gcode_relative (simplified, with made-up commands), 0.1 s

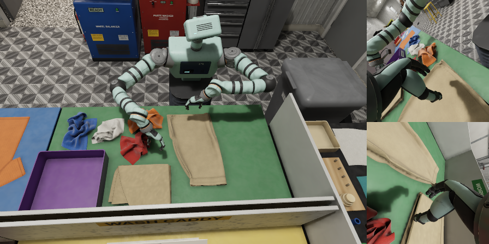R 626 -248 916, 26 -15 -95, 37 93 -4, 56, tips 13 5 105, 18 73 105, 4 74 105. L 388 -22 945, 0 0 -100, -1 100 0, 57, tips 13 -4 105, 18 -74 105, 3 -74 105. Base. Camera 1206 -182 1953, -58 7 -81, 6 100 5

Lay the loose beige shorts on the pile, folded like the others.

T1 G91 G1 X-4.1 Y10.4 Z-2.3 A0.2 B1.5 C1.5 S56.2
T1 M100 (thumb) 0.0 1.7 -0.2
T2 G91 G1 X12.5 Y14.4 Z-2.0 A0.0 B0.0 C0.0 S55.8
T2 M100 (middle) 0.0 0.9 -0.1
